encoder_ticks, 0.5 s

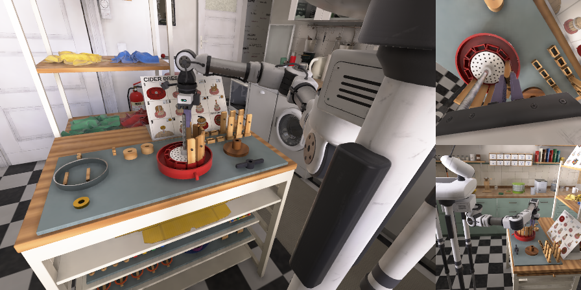R joints 32 97 -83 98 -82 96 3, 737 152 157, 0 0 -100, 89 -46 0, 10. Torso joints 667. Base. Camera 31 349 477, 79 -37 -49, -39 -92 5
2415,3153,1107,3159,1114,3143,2087,10,667,0,0,2048

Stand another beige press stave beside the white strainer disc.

2416,3148,1101,3161,1108,3137,2088,21,667,0,0,2048
